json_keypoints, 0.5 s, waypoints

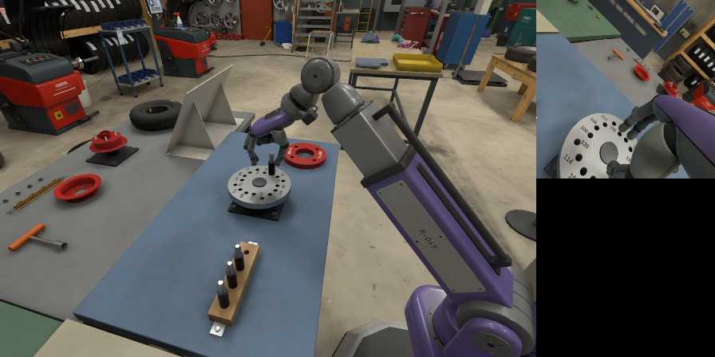R 552 -182 147, 0 -1 -100, 100 3 0, 40, tips 15 21 122, 24 76 123, 6 75 123, -8 29 72, -18 31 64. Camera 441 361 492, 16 -79 -59, -98 -19 -1
{"arm": {"points": [552.1, -181.1, 266.8, 522.4, -182.9, 146.8, 582.2, -180.9, 146.9], "thumb": [15.3, 20.9, 122.2], "index": [24.0, 76.4, 122.6], "middle": [5.8, 75.1, 122.8], "ring": [-8.2, 29.3, 71.8], "little": [-17.9, 30.6, 63.7]}}

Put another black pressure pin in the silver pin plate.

{"arm": {"points": [562.1, 18.6, 256.5, 531.3, 17.2, 136.5, 593.4, 19.4, 136.6], "thumb": [15.4, 19.5, 122.2], "index": [24.0, 75.8, 122.6], "middle": [6.6, 75.9, 122.8], "ring": [-8.2, 31.3, 76.8], "little": [-18.2, 32.4, 70.9]}}
